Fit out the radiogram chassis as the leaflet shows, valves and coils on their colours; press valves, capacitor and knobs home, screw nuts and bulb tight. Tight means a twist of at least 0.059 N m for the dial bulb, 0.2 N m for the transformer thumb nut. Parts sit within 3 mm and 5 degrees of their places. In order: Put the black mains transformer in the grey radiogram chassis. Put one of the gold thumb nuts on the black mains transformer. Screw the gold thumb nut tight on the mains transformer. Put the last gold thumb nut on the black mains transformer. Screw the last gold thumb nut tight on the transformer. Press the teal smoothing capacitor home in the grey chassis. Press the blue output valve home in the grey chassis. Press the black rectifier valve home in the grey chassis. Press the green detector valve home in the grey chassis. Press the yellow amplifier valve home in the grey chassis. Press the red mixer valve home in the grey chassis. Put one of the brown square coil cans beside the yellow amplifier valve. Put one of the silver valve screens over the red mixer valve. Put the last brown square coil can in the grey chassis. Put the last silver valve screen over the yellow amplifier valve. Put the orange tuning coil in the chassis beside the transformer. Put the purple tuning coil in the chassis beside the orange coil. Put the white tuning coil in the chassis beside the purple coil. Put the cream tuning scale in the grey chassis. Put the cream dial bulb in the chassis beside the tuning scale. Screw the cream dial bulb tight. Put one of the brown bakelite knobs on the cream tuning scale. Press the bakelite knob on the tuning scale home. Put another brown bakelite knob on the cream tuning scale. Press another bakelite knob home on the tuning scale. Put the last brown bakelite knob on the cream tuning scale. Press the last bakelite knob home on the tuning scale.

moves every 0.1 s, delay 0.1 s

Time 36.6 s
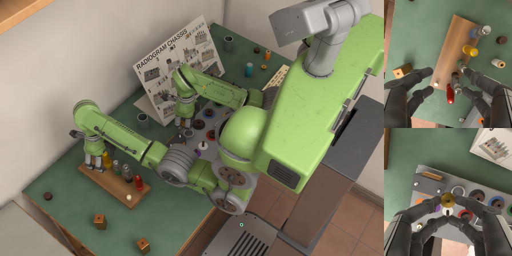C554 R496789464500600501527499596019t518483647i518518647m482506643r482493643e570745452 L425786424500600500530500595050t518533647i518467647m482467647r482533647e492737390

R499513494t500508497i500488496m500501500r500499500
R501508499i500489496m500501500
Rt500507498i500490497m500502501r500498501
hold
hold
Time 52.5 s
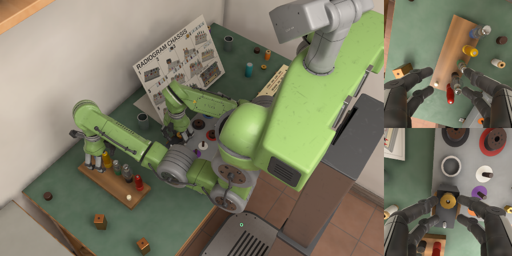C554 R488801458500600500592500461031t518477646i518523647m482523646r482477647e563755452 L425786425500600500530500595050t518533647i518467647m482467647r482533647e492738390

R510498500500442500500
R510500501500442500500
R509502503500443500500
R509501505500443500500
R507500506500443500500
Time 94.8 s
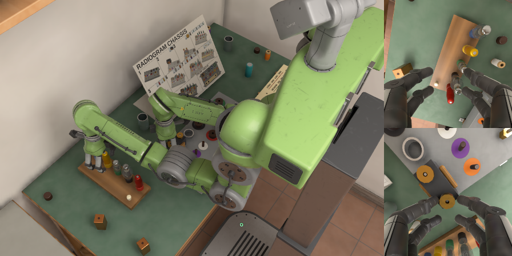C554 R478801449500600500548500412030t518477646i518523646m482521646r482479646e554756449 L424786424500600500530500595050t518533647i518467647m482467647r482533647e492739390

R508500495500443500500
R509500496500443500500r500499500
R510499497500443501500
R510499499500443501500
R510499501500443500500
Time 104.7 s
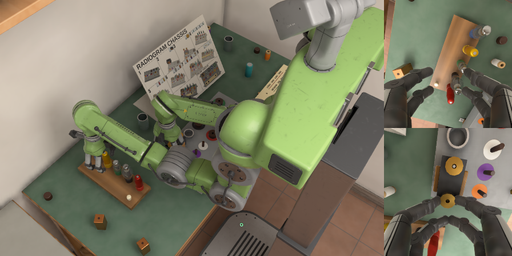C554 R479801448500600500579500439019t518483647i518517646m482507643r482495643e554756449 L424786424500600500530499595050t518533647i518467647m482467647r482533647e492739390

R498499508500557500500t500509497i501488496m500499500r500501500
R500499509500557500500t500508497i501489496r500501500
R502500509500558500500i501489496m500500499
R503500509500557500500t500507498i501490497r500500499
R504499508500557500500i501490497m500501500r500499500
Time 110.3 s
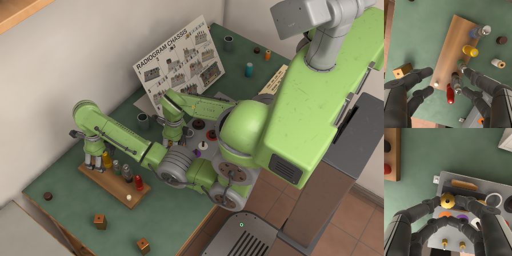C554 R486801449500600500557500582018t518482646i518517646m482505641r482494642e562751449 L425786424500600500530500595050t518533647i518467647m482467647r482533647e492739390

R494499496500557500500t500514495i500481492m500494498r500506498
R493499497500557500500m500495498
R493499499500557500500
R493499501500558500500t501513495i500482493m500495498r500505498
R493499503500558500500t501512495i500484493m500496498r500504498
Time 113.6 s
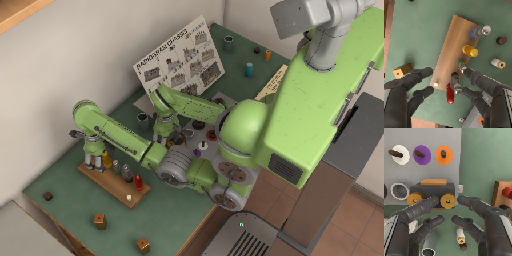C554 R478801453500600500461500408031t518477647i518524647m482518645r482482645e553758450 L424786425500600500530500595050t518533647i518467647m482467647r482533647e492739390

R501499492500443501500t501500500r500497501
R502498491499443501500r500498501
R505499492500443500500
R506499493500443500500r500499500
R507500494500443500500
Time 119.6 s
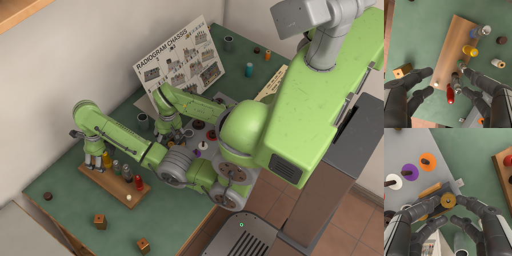C554 R480801456500600500411500454024t518481647i518521648m482511644r482490644e554761451 L425786424500600500530500595050t518533647i518467647m482467647r482533647e492739390

R496499494500450500500t500496500i500505500m500508502r500490502
R496499493500443501500i500503500m500508502r500489502
R498499492500443501500i500501500m500507502r500491502
R499499492500443501500m500505501r500495501
R501499491500443500500r500497501
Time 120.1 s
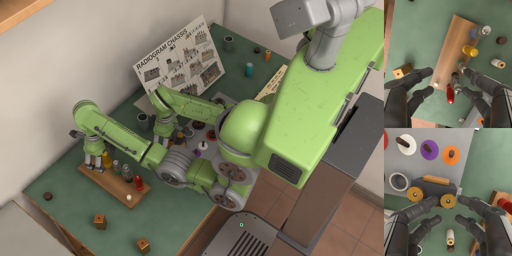C554 R478801453500600500479500402032t518477647i518524647m482521646r482479646e553758450 L424786424500600500530500595050t518533647i518467647m482467647r482533647e492739390

R502499491500442500500
R504499492500443501500
R506500493500443501500
R508500494500443501500
R509499495500443500500
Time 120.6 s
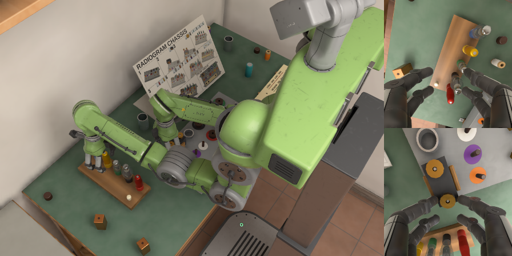C554 R479801448500600500572500430032t518476647i518524647m482523646r482477646e555756449 L424786424500600500530500595050t518533647i518467647m482467647r482533647e492739390

R510499496500442500500
R509499498500442500500
R510500500500443501500
R510499502500443501500
R510499504500443500500
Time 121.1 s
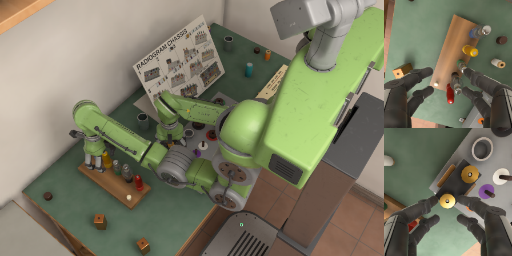C554 R483801447500600500597500524032t518476647i518524647m482523646r482477646e560754449 L424786424500600500530499595050t518533647i518467647m482467647r482533647e492739390

R508499505500443500500
R507500506500443500500
R506500507500443500500
R505500506500455500500
R503499504500476500500
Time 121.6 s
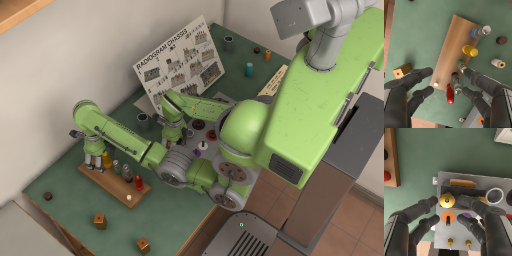C554 R486801450500600500532500595032t518476647i518524647m482523646r482477646e563750449 L425786425500600500530500595050t518533647i518467647m482467647r482533647e492739390

Re502491500
R501499500
hold
hold
hold
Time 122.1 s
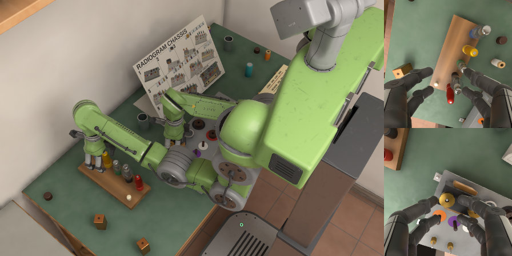C554 R487801451500600500521500598032t518476647i518524647m482523646r482477646e563749450 L425786425500600500530500595050t518533647i518467647m482467647r482533647e492739390

Rt500503500i500496500m500498501r500502501
Rt500505500i500494500m500496501r500505501
Rt500505500i500494500m500495500r500505500
Rt500505500i500495500m500494500r500506500
Rt500507497i500490496m500490496r500511496
Rt500515493i500478490m500480491r500521490
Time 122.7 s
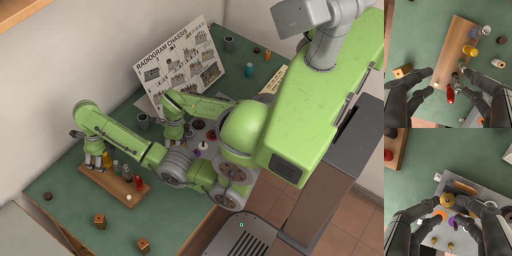C554 R487801451500600500521500598021t518481647i518518647m482515646r482485646e563749450 L425786424500600500530500595050t518533647i518467647m482467647r482533647e492739390

R501500500500504501500t500519491i500473486m500477488r500524487
R500499497500523501500t500517493i500476489m500485493r500514493
R498499494500543500500t500519492i500475488m500487494r500513494
R496499493500554500500
R495498494500557500500i500475489
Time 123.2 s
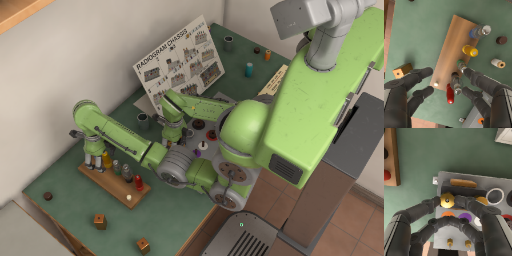C554 R486802449500600500565500576018t518482646i518516646m482506642r482495642e562751449 L425786424500600500530500595050t518533647i518467647m482467647r482533647e492739390

R494498496500557500500t501518493i500476489m500488494r500512494e491502500
R493499498500558500500e491501499
R493499499500558500500t501517493i500477490m500489495r500510495
R493499501500558500500t500516494i500478491m500490496r500509496
R493499503500557500500t500515494i500479491m500491496
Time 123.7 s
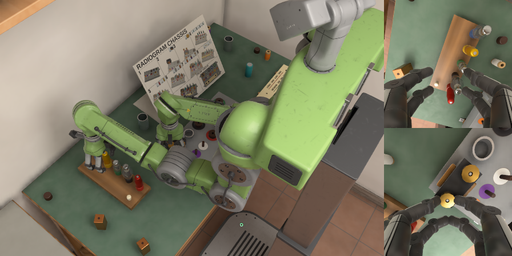C554 R481801447500600499599500485018t518482646i518517646m482506642r482495642e557753449 L424786424500600500530499595050t518533647i518467647m482467647r482533647e492739390

R494499505500557500500i500480492m500492497r500508497
R495499506500557500500t501514495i500481492m500493497r500507497
R496499508500558500500t501513495i500482493m500494497r500506497
R498499509500558499500t501512496i500483494m500495498r500505498
R500499509500557499500t500511496i500484494m500496498r500504498
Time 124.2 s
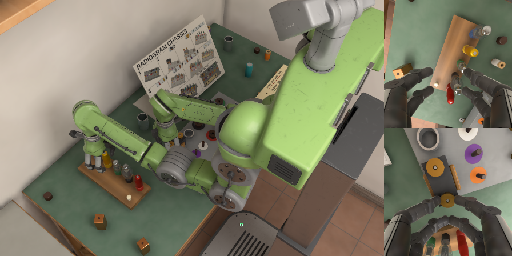C554 R478801450500600499540499408019t518482646i518517647m482507643r482495643e554756449 L424786424500600500530499595050t518533647i518467647m482467647r482533647e492739390

R502499509500557499500r500503498
R503499509500557500500t500510497i500486495m500497499r500502499
R505499509500558500500t501509497m500498500
R507499508500558500500i500487495r500502499
R508499507500557499500t500508497m500499500r500501500
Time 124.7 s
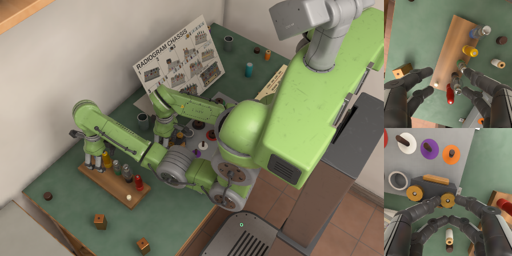C554 R478801454500600500444499417019t518483647i518518647m482507643r482494643e553759451 L424786425500600500530500595050t518533647i518467647m482467647r482533647e492739390

R508499506500553499500t500507497i500489496m500501500r500499500
R506499503500535500500t500506498r500499501
R504499501500514500500i500490497m500502500r500499501
Ri500489496m500501500
hold
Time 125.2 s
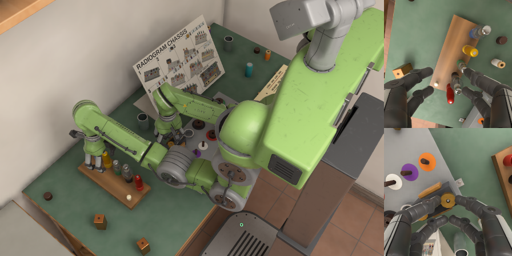C554 R480801456500600500410500455020t518483647i518518647m482509644r482492644e554761451 L425786425500600500530500595050t518533647i518467647m482467647r482533647e492739390

R502499500500500500500t500504498i500492497
R502500500t500502499i500497499
Rt500499500i500501500
Rt500499500i500501500m500501500r500498500
R501499500500496500500t500498500i500502500m500503500r500497500
R499499498500478500500t500497500i500502500m500504500r500497500
R496499496500458500500t500495500i500505500m500508501r500492501
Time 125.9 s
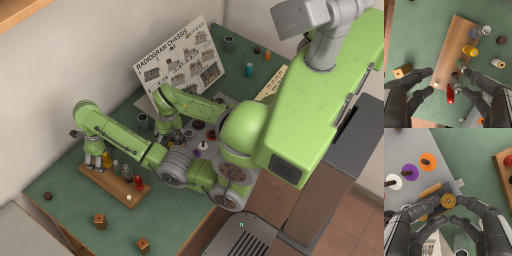C554 R480801456500600500413500451025t518480647i518521647m482511644r482490644e554760451 L425786424500600500530500595050t518533647i518467647m482467647r482533647e492739390

R496499494500447500500t500497500m500509502r500489502
R496499493500444501500i500502499m500508502r500490502
R498499492500444501500i500499500m500506502
R500499492500444501500i500499500m500504501r500496501
R502499492500444500500i500499500
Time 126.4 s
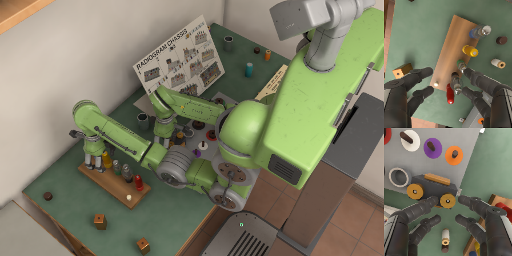C554 R478801452500600500487500401031t518477647i518524647m482521646r482479646e553757450 L424786424500600500530500595050t518533647i518467647m482467647r482533647e492739390

R503499492500444500500
R505499492500444500500
R506499493500444501500
R508499494500444501500
R509499496500444500500
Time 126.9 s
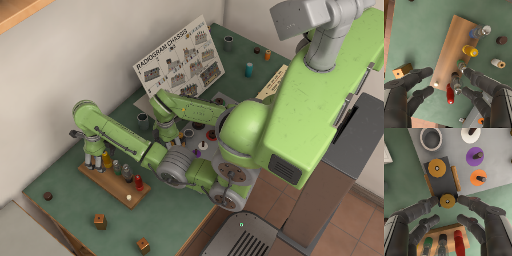C554 R479801448500600500576500435031t518477647i518524647m482523646r482477647e556755449 L424786424500600500530500595050t518533647i518467647m482467647r482533647e492739390

R510500497500444500500
R509500498500444500500
R510500500500444500500
R510499502500444500500
R509499504500444500500
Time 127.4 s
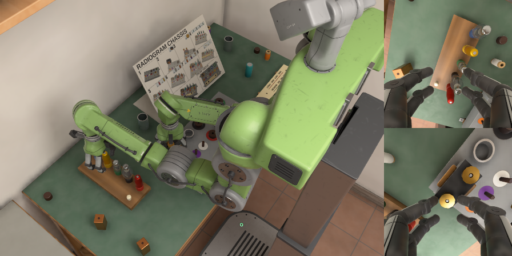C554 R484801447500600500596500528031t518477647i518524647m482523646r482477647e560752449 L425786424500600500530500595050t518533647i518467647m482467647r482533647e492739390

R508499505500447501500
R505499504500466500500
R503500501500486500500
hold
hold
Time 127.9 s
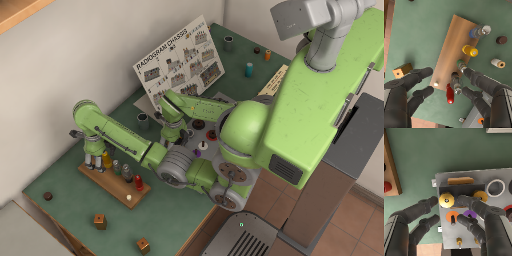C554 R486801449500600500563500578031t518477647i518524647m482523646r482477647e562751449 L425786425500600500530500595050t518533647i518467647m482467647r482533647e492739390

R501499500t500503500i500497500m500498500r500503500
Rt500509500i500491500m500492500r500508500
Rt500504500i500497500m500497500r500503500
Rt501509496i500487495m500487496r500513495
Rt501521489i500469484m500472485r500529484
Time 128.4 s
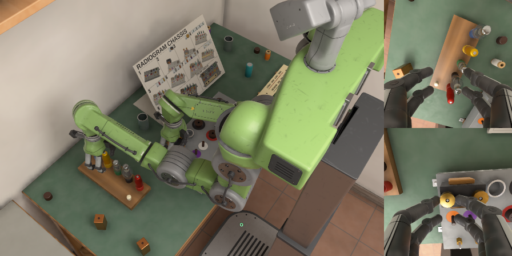C554 R486801449500600500563500578023t518480647i518519647m482518646r482482646e562751449 L425786424500600500530500595050t518533647i518467647m482467647r482533647e492739390

Rt500533481i500456471m500459473r500541472
R501499500500504500500t500533481i500456470r500531478
R498498498500521500500t500534480i500455469m500468478r500531479e496497500
R496498496500540500500t500534480
R494498497500550500500t500531483i500458473m500472482r500528482
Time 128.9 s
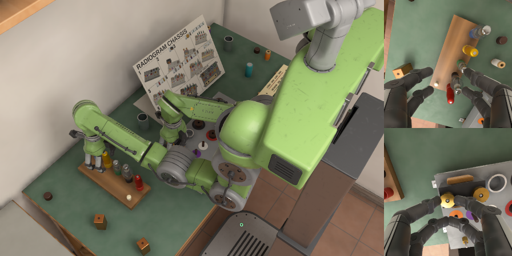C554 R485802448501600500582500557018t519483645i518517645m482505641r482496640e561751449 L425786424500600500530500595050t518533647i518467647m482467647r482533647e492739390

R493498498500552501500t500534481i500455469m500468478r500531478
R493498499500553501500t500534480m500468477r500531477
R493498501500553500500
R493498502500553500500
R494498504501552500500
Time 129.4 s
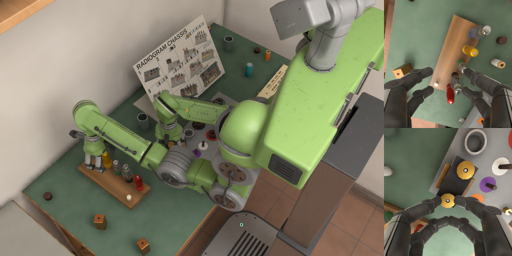C554 R481802447500600499595500470017t518484645i518517645m482505641r482496641e557753449 L424786424500600500530500595050t518533647i518467647m482467647r482533647e492739390

R495498505501553500500
R496498506500553500500
R497498507500553500500
R498498507500551500500
R500498507500544500500
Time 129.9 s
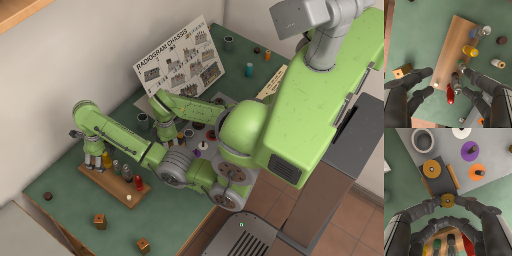C554 R478802450500600500533500406017t518483645i518517645m482505641r482496641e553756449 L424786425500600500530500595050t518533647i518467647m482467647r482533647e492739390

R501498506500537500500
R502498505500533500500
R502498505500532500500
R502498505500532499500t500528485i501460475m500474483r500525483
R503498505500532499500t500527486i501461477m500475484r500524485
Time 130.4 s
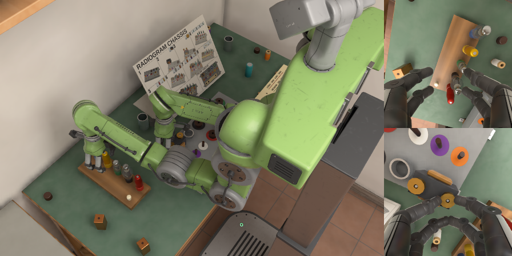C554 R478802453500600500473499404018t518483645i518517646m482505641r482496641e553758450 L424786425500600500530500595050t518533647i518467647m482467647r482533647e492739390

R504498504500532500500t500531483i501457472m500472480r500528481
R504498504500530500500t501534481i501454468m500468477r500531477
R503498503500520500500i501454468
hold
hold
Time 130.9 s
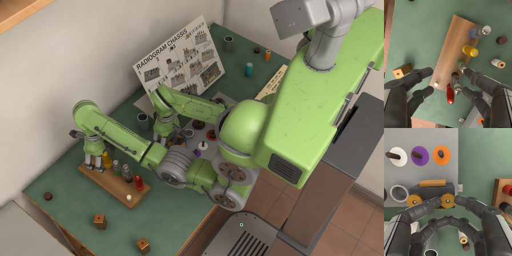C554 R478802454500600500438500421018t517483646i518517646m482505641r482496641e553759451 L424786425500600500530500595050t518533647i518467647m482467647r482533647e492739390

hold
R502498500500501500500
hold
R502498501500507500500
R504498502500518500500
R504498502500521500500
R505499499499513499500
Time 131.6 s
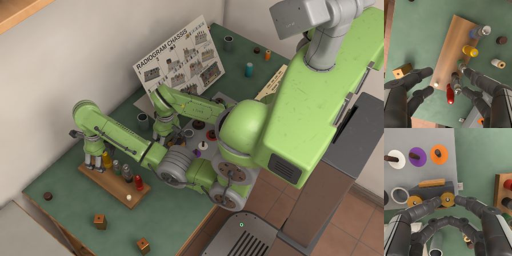C554 R478801456499600500427500432016t517484645i518517646m482505641r482496641e554760451 L424786425500600500530500595050t518533647i518467647m482467647r482533647e492739390

hold
hold
R503499498
R502499500
R502499501
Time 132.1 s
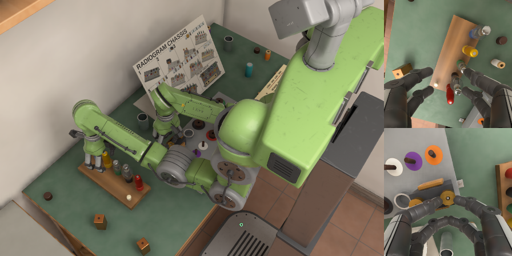C554 R478802456500600500423500437015t517485645i518516645m482505641r482496641e553759451 L424786425500600500530500595050t518533647i518467647m482467647r482533647e492739390

hold
Rt502529482
R503500498
Rt501528483i500455469m500469478r500530478
Rt501522488i500464479m500476485r500524485
Rt500508497i500487495m500491496r500509496
R503500497t500499500i500500501m500500501r500500501
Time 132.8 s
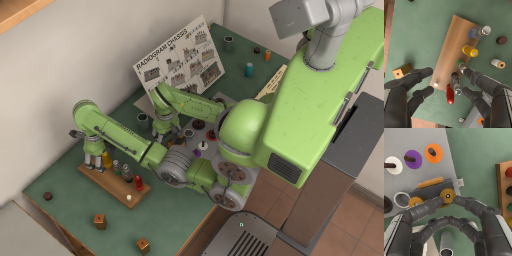C554 R478802457500600500423500437014t518486645i518516645m482505642r482496641e553759452 L424786425500600500530500595050t518533647i518467647m482467647r482533647e492739390

Rt500499500i500501500m500501500r500499500
R502500498t500499499i500501499m500501499r500499499
Rt500499499i500502499m500501499r500499499
R502501498t501496500i500505500m500507501r500492501
Rt501488501i500511501m500516503r500483504
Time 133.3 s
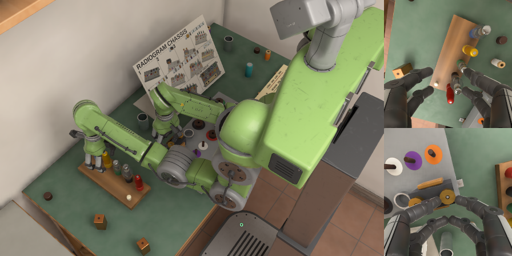C554 R478802456500600500423500437023t517481645i518520646m482510642r482491642e553759451 L425786425500600500530500595050t518533647i518467647m482467647r482533647e492739390

R501499499t501486501i500509501m500517504r500482504
R501498500t501492501m500513503r500487503
R501494501t500499500m500507501r500492501
R503477502t500502500m500504501r500496501
R504458505
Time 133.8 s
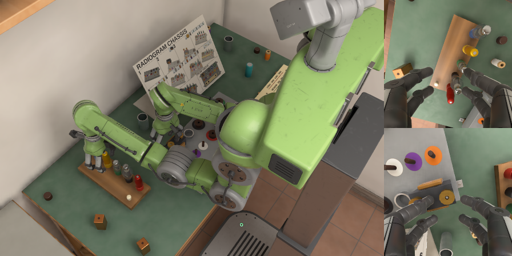C554 R478798456500600500423500437042t518470646i518529646m482527646r482472646e552758452 L424786424500600500530500595050t518533647i518467647m482467647r482533647e492739390

R510452514500501500500
R517458525500502500500r500499500
R524474536500503500500
R529488544500504499500
R531501548500504499500
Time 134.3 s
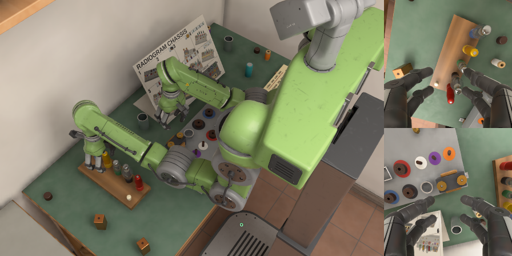C554 R486781470499600499420499440042t518471646i518529646m482529647r482471647e557747456 L425786424500600500530499595050t518533647i518467647m482467647r482533647e492739390

R531506549501504499500
R531509548501504499500
R532508548501504499500
R533508548500505500500
R533508547501505500500
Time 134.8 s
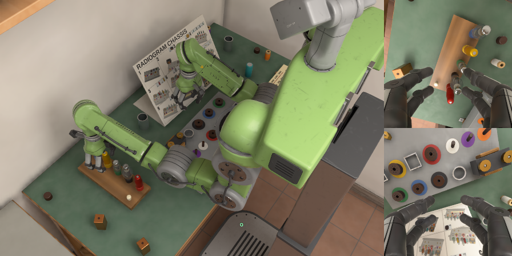C554 R501785495500600499416499446042t518471646i518529646m482529647r482471646e566749462 L425786425500600500530499595050t518533647i518467647m482467647r482533647e492739390

R533509547501504499500
R533508547501504499500
R534508546500504500500
R535508545501504500500
R536508544501504499500
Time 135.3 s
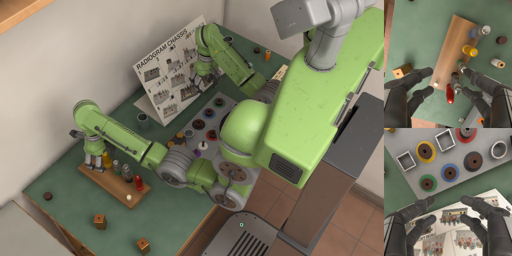C554 R518790519499600499412499452042t518471646i518529646m482529647r482471646e571752468 L425786425500600500530500595050t518533647i518467647m482467647r482533647e492739390

R536507544501504499500
R537508543501504500500
R537508543501504500500
R538508543501504500500
R538507542501505499500
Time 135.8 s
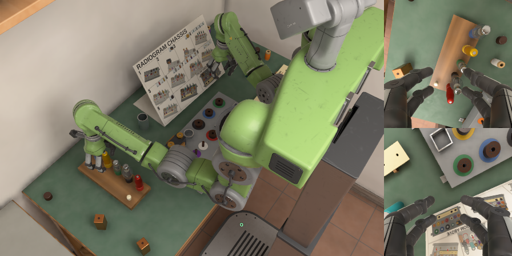C554 R534794539500600499409499457042t518471646i518529646m482529647r482471646e573753476 L425786425500600500530500595050t518533647i518467647m482467647r482533647e492739390

R539507541501504500500
R539507541501504500500
R539507541501504500500
R538507540502504499500
R535507537502504499500
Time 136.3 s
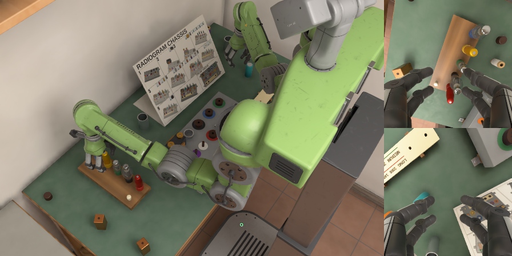C554 R555798563500600499406499465042t518471646i518529646m482529647r482471646e578751491 L425786425500600500530500595050t518533647i518467647m482467647r482533647e492739390

R531508532501504500500
R523514524501503500500
R516520517
R508520508
R503514503
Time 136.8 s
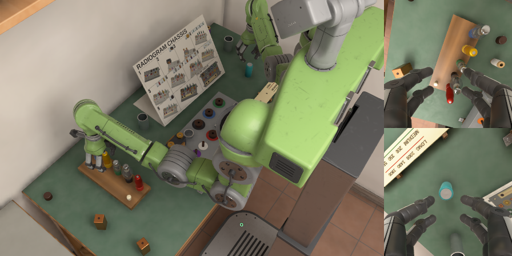C554 R566807575500600499405500469042t518471646i518529646m482529647r482471646e581749500 L425786425500600500530500595050t518533647i518467647m482467647r482533647e492739390

R500508499
hold
hold
hold
hold
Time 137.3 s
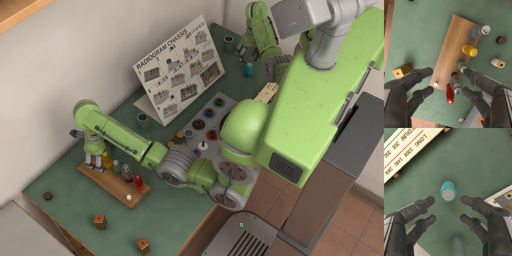C554 R566809576500600500405500469042t518471646i518529646m482529647r482471646e581750500 L425786425500600500530500595050t518533647i518467647m482467647r482533647e492739390

hold
R499499498
hold
R499498498
hold
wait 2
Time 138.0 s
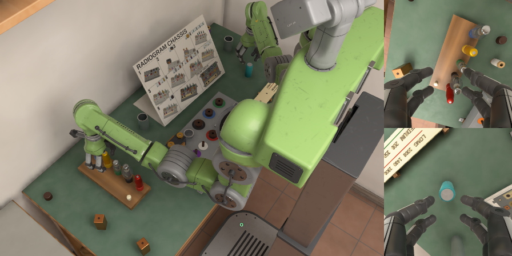C554 R566809575500600500405500469042t518471646i518529646m482529647r482471646e581750500 L425786425500600500530500595050t518533647i518467647m482467647r482533647e492739390

R502509497500501500500t500498500i500502500m500502500r500498500
R502517496
R502519496m500502500
R501513498
R500507499
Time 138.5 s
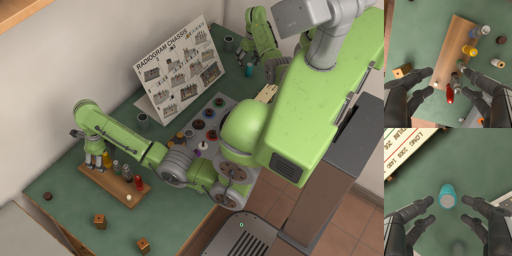C554 R566816575500600499405500469045t518469646i518530646m482530647r482469647e581752499 L425786425500600500530500595050t518533647i518467647m482467647r482533647e492739390

R500502499
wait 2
Rt500502500i500497500m500497500r500503500
Rt500508500i500492500m500491500r500508500
Rt500511500i500488500m500487500r500512500
Rt500511500i500488500m500487500r500512500
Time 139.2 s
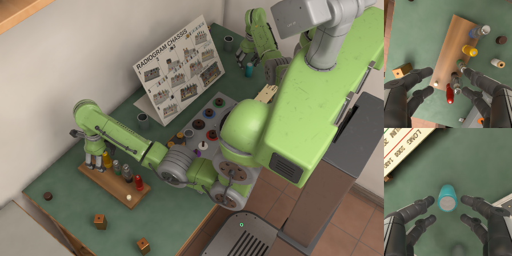C554 R566816575500600500405500469035t518474646i518526647m482525647r482474647e581752499 L425786425500600500530500595050t518533647i518467647m482467647r482533647e492739390

Rt500508500m500496499
Rt500512495i500482492m500483492r500516493
Rt500525488i500463480m500468481r500531482
Rt500534479i500452467m500460471r500538472
R500495499t500534480i500454469m500471479r500529479
